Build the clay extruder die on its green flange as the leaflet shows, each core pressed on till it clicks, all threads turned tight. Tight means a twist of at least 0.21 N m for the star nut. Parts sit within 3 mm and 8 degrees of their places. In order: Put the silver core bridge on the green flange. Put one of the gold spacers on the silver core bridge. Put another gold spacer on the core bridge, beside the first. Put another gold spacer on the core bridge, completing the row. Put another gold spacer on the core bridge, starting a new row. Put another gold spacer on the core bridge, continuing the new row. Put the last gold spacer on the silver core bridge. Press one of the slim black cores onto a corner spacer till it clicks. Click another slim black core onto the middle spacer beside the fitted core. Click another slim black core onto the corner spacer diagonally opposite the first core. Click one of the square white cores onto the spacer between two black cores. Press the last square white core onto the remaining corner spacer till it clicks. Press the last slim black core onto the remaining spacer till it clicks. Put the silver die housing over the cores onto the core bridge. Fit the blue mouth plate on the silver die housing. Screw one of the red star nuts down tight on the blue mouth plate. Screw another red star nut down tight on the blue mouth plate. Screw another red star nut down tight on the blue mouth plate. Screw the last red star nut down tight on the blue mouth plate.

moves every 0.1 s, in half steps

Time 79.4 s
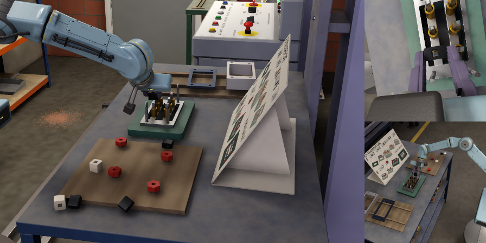C525 R476628567512573567598500482027e393564533

R502532500
R502530500
R500526502
R500518502
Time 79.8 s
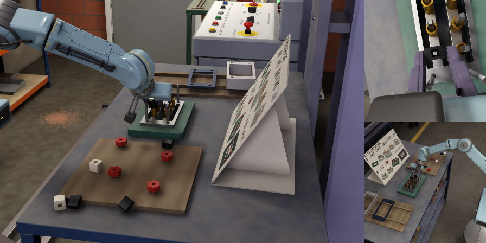C525 R476634567512573568598500482027e394567532

hold
R500506500500500500500
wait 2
R501510502
R501514504
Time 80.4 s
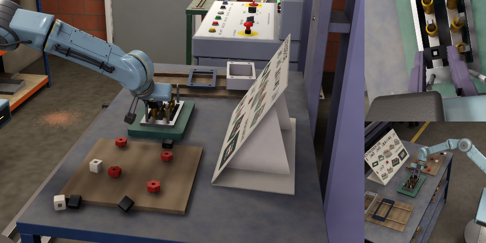C525 R476634567513572568598500482027e394568532

hold
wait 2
R501516504
hold
R501518506
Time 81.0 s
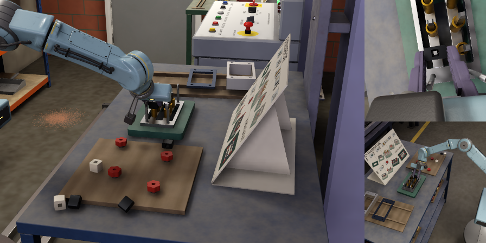C525 R476634567513572568598499481027e394568531

R501516506
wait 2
R500508502
R500500500
R500498500
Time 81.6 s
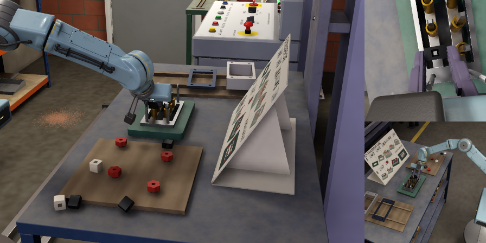C525 R476634567513573568598500481027e394567532

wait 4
R500500500
R500502500500500500510
R500502500500500500505
hold
hold
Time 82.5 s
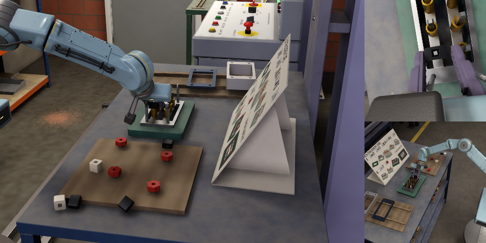C525 R476634567513573568598500481032e394568532

hold
R500498500
R498492501
R498474501
R499458496498500500500
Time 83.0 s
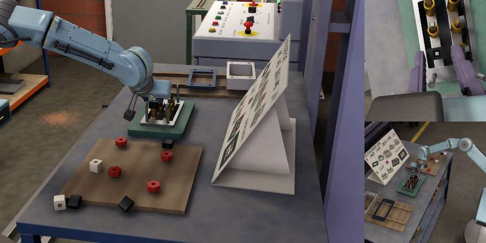C525 R476630567513573568598500481032e393566532

R498452467492498492500
R495458435485494484500
R492480410478492478500
R493504398475490476500
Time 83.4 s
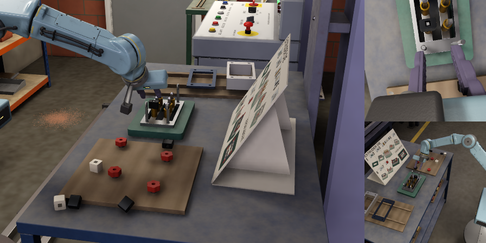C525 R475624552520579558598485487032e388560529

R491516391473490475500
R491518389471490475500
R491518389471490475500
R493518391471490477500
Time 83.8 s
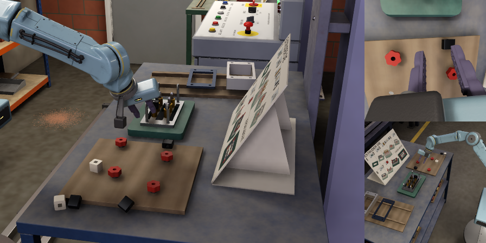C525 R473628528531585543594466500032e381559521

R493520391471490477500
R491518389469488476500
R491518389468488478500
R493516389468490480511
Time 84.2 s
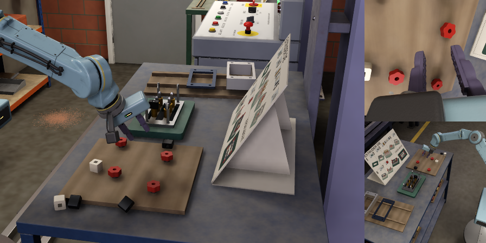C525 R470632504542587525586453518032e375560514

R493518389468490480500
R491518389468488480500
R491516389467488482500
R491514391467490482500
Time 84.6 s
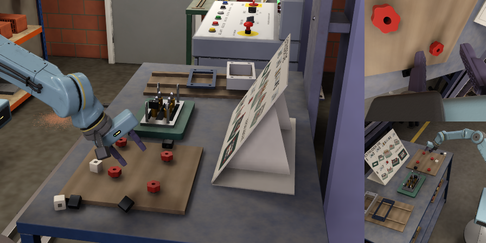C525 R468635480553585508577448537043e370565506

R493514391467490482500
R491514397467492484500
R493512416472494487500e483532469
R495508441481494492500e484532474
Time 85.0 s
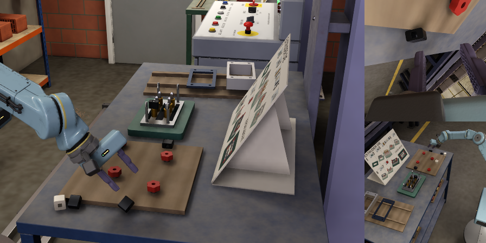C525 R466638460561579494569450553043e366572499

R497504469491498496500e490520483
R500502490496500499500
hold
hold
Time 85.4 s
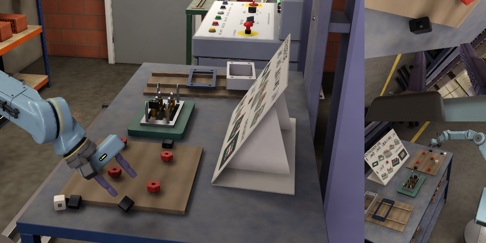C525 R466638457562578492568451555043e365575497

hold
hold
R495518503501496496492
R493534504504492493500e478534472
R495542503504492493500e477548468
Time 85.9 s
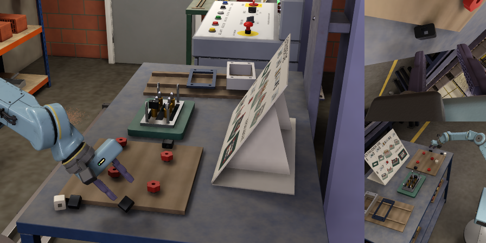C525 R465642458564577495565449556035e363578494

R501542504503494495500e484550474
R509534504
R514524501500498498500
R512510503
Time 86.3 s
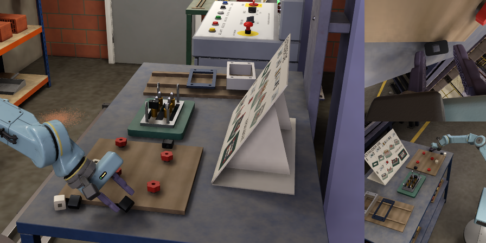C525 R467649459566575498562447557035e362587491

hold
R500498500
R500500500500500500465
R502500500
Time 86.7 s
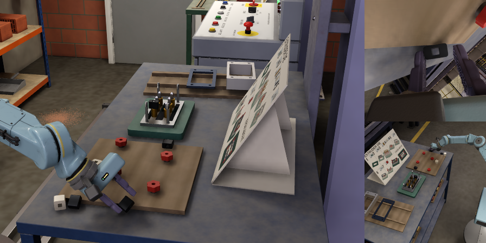C525 R468650459566575498562446558033e362587491

hold
hold
hold
hold
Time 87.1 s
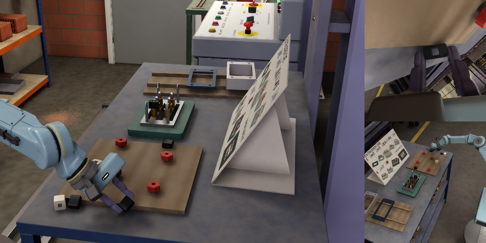C525 R468650459567575498562446557027e363587491

hold
R500498500
R500494500
R499478504
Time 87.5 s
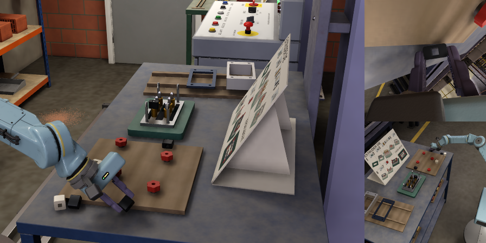C525 R468649459566575498562446557027e363587491

R501462513504502501500
R504462544513504507500
R506470579522508513500
R507474600527510517500
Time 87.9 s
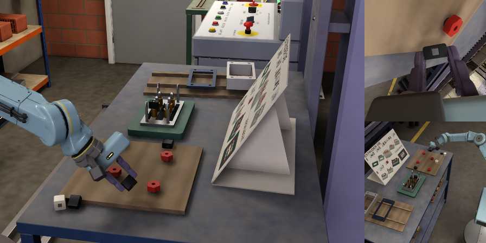C525 R469641471562579504568444548027e364578495

R508474605529510517500
R508478605531510518500
R508478607530510519500
R507478609528510519500
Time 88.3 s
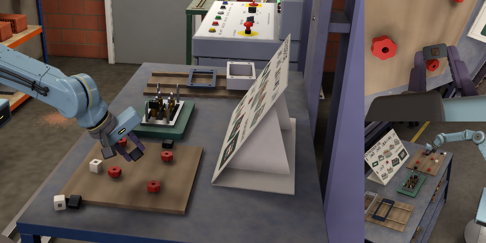C525 R471636494552584518578445530027e368569502

R508478607526510519500
R508478605526510520500
R510476607528510521500
R510478607526510520500
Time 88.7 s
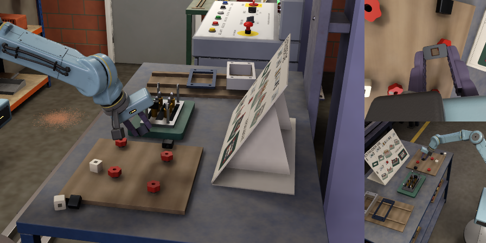C525 R473631517541586532588453513027e374564510

R508476607526512522500
R507476609525512524500
R508476607525510524500
R508476605524510522500
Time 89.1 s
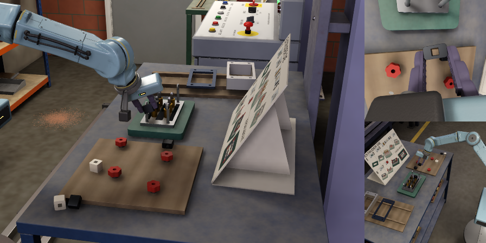C525 R475626541529585545595469498027e381561519

R508476605523510524500
R508476607523510526500
R508480605523510526500
R506490604521510525500
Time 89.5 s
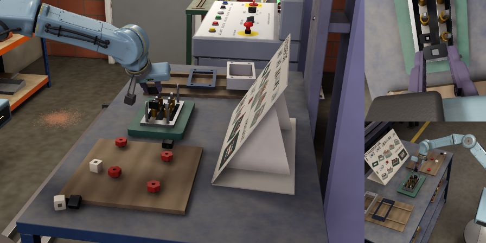C525 R477621564517580557598489486027e388561529

R507504594519510523500
R505524565513506515500
R503536531506502508500
R500524510503502503500
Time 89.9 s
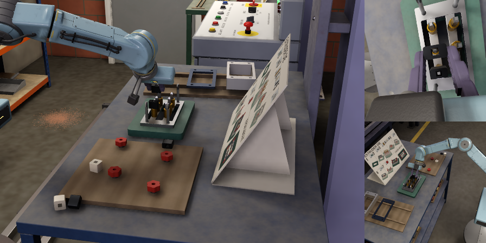C525 R478627576511577563598500482027e394565534

hold
hold
hold
hold
R502512500502500499500
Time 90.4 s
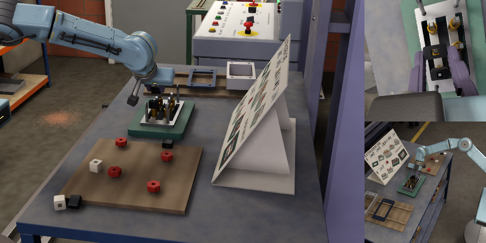C525 R478627576512577563598500481027e394566534

R501526502
R500534500502498499500
R500530500
R500526498
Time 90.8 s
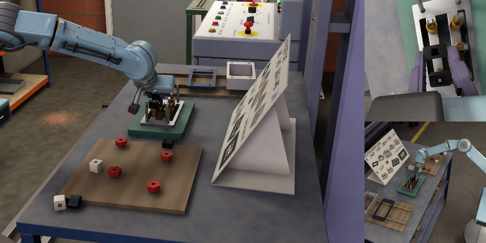C525 R478633576512575565598499482027e395569532

R500516500
R500508500
hold
hold
R501512502
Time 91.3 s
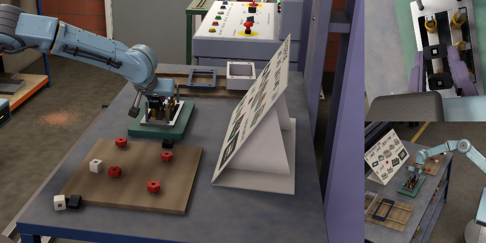C525 R478635576513575565598499482027e395570532

R501518504
R501518504
R501518504
hold
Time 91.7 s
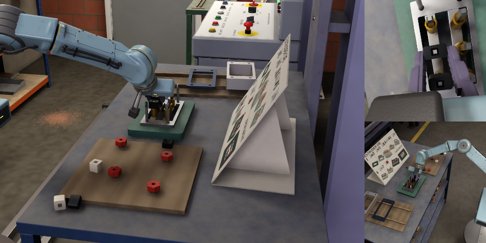C525 R478635576513575565598498482027e396571532

hold
R501508502
R500500500
R500498500
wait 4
R500500500
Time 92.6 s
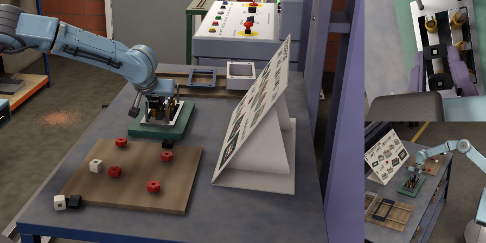C525 R478635576513575565598499482027e395570532

R500502500500500500510
R500502500500500500506
hold
hold
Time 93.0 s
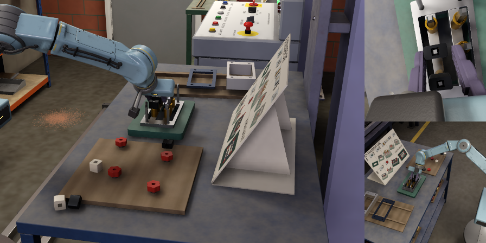C525 R478635576512575565598499482033e395570532

hold
R500500502
R498494501
R498476500
R499456498
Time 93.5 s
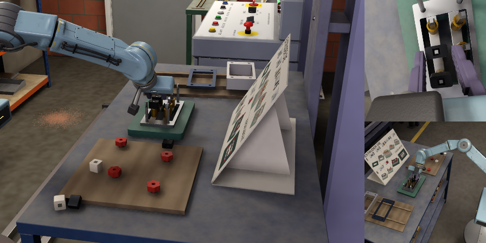C525 R478632576513575565598499482033e395569532

R501436494498500501500
R504428484491500502500
R509454453479500503500
R514494421466500504510
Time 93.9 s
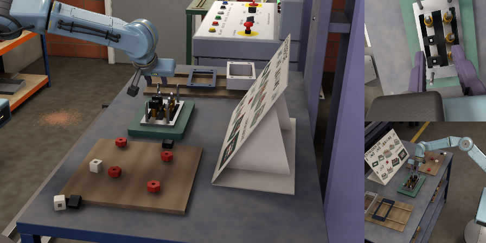C525 R479620569511582556598499482033e393562536

R518530406459498507500
R518548408459498507500
R518558406459498507500
R517560403459498507500
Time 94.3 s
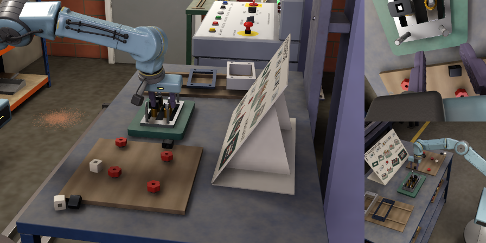C525 R482630548506596529599499484043e398567541

R518558408459498507500
R516554413461498507500
R513544429468498507500
R510532449476500505500
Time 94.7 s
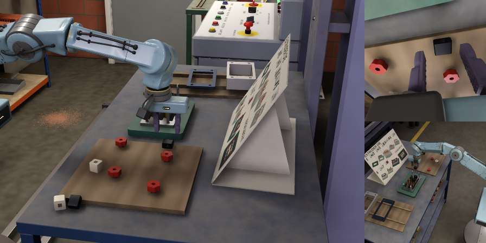C525 R485640531500600504599500485043e405579545

R506518473485500501500
hold
hold
R500500500
hold
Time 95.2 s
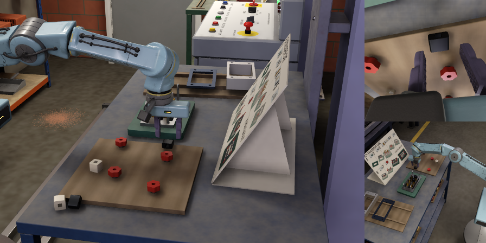C525 R486642529500600500599500485043e406582546

hold
R503512503500504500500
R507524504500510500492
R507532504
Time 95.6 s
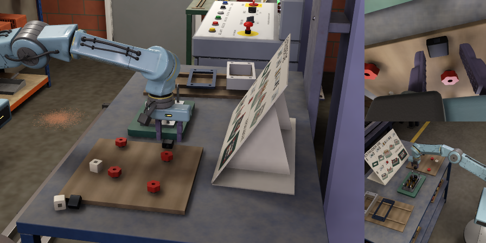C525 R487645530500600500598500480040e407584546

R503528503
R502516500
R504508499502500500465
R504502499
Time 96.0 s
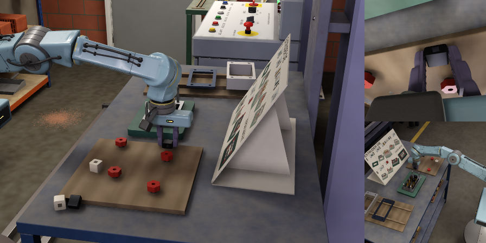C525 R487648530500600500598500480028e408587546

hold
hold
hold
hold
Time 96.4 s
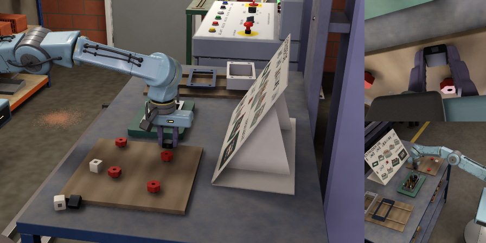C525 R488648530500600500598500480027e408588547

hold
R500498500
R498494500500502500500
R493480494500506500500
R482468488500510500500
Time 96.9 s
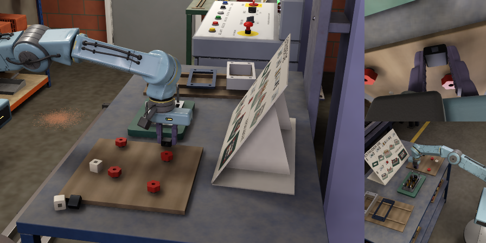C525 R486645529500600500597500477027e408586546

R463474475500522500500
R447488463498534500500e456426453
R435498454500540500500e448430449
R427506450500544500500e449436453
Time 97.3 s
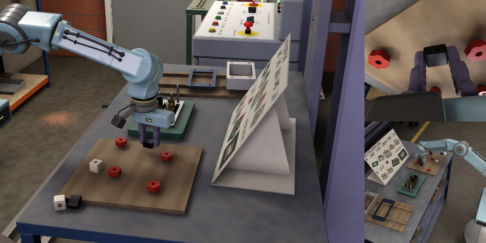C525 R474643521500600500588500453027e399571538

R429514453500544500500
R449524465500532500500
R472528481500518500500
R490518491
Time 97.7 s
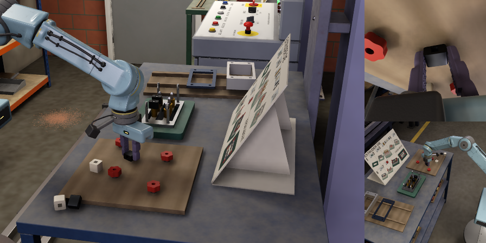C525 R465648515500600500577500436027e392564531

R497504497
R500502500500500502500
hold
R500502500500500500500
hold
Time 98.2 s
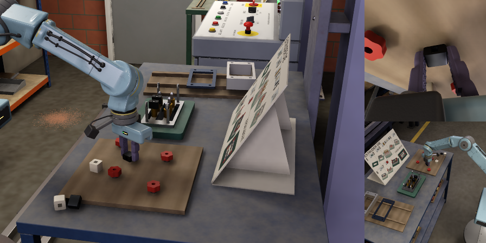C525 R464648514500600500577500436027e392564531

hold
R500502500500500500510
R500500500500500500506
R500498502
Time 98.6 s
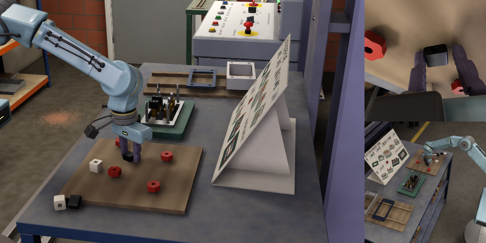C525 R464648514500600500576500436033e391564531

R500494502
R498478501503500497500
R498466500510500492500
R494470499525500479500
